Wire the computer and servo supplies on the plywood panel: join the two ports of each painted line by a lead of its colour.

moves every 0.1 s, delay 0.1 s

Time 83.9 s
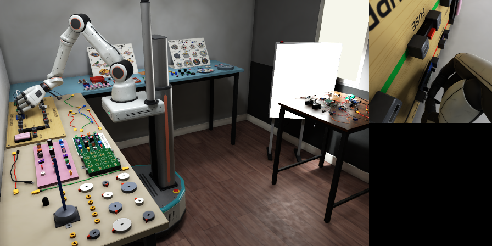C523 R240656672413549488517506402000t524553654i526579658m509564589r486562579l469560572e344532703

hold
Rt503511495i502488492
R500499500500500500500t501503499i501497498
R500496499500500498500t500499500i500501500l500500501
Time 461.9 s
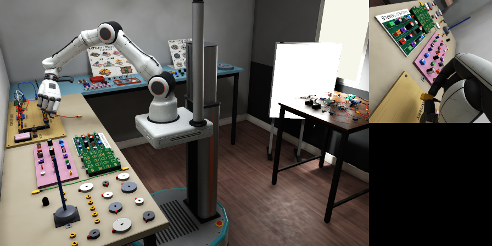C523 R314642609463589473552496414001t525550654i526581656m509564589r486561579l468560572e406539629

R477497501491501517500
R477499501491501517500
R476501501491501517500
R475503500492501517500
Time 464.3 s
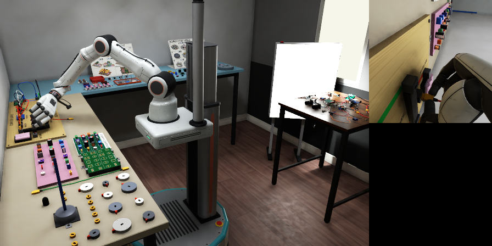C523 R291654609428553455552498415001t525551653i526581656m509564589r486561579l468560572e396555638

R503502500
R501502499
R499502498
R501502499
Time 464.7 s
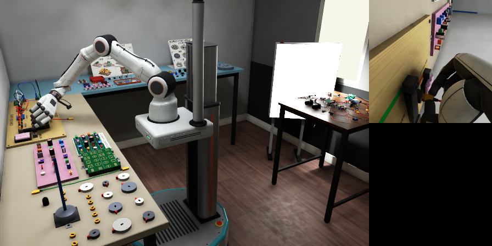C523 R291654609428553455552498415001t524551653i526581656m509564589r486561579l468560572e396555638

R503502500
R501502500
R499502498
R500502499
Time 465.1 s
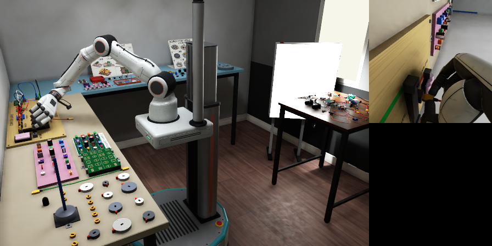C523 R291655608428553455552498415001t524551653i526581656m509564589r486561579l468560572e396556637

hold
hold
hold
R503502501
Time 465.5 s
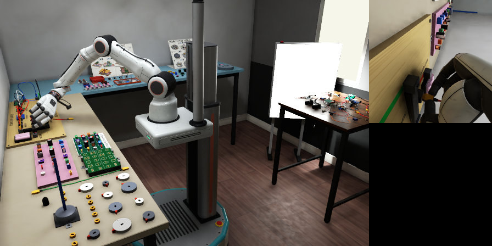C523 R291655609428553455552498415001t524551653i526581656m509564589r486561579l468560572e396556638

R504503501
R501503500
R499503498
R501503499
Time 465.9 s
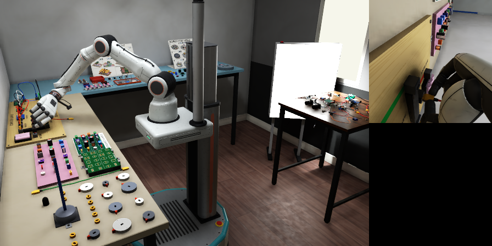C523 R291655609428553455552498415001t524551653i526581656m509564589r486561579l468560572e396556638

R503503501
R501503500
R499503499
R501503499
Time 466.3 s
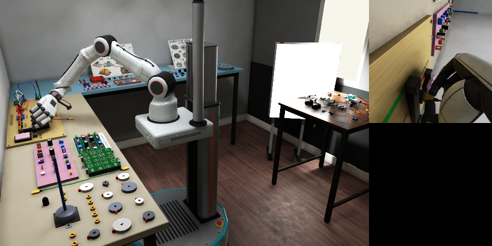C523 R291656609428553455552498415001t524551653i526581656m509564589r486561579l468560572e396556638

R503502500
R501502500
R499502499
R500502499
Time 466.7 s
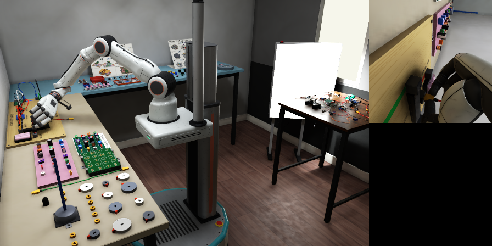C523 R291656609428553455552498415001t524551653i526581656m509564589r486561579l468560572e396556638

R501502500
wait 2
Rt502509497i502491496
R501501499t500501500i500499500
Rt500499500i500501500
Rt500498500i500501500
Ri500501499
R501499500500500500500
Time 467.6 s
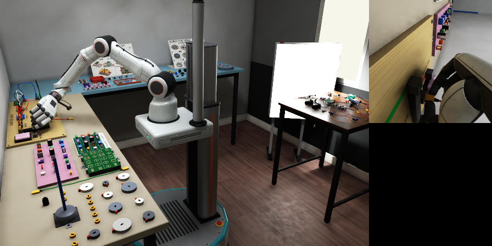C523 R291656609429554455552497415005t524548654i525584656m509564589r486561579l468560572e396556638

R501498500
hold
Rt500500499
hold
R505496502t500494499i499506500m500499503r500499502l500499502
R511491506501500499500t501492501i499509501m500499508r500499505l501498505
R517485510502500496500t501494502i499507501m500499508r500498505l501497508
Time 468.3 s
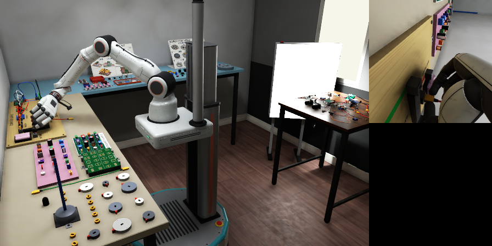C523 R294654611429555456552498414014t524542653i525591656m509563595r486560583l469558576e397554638

R523480512503499493500t501499501m499500509r500498509l501499504
R526476513504499489500t500501501m499499508l500500502
R526474512506499486500m500499507r500499507l501500502
R525475513507499484500i500499500m500500503r500500503
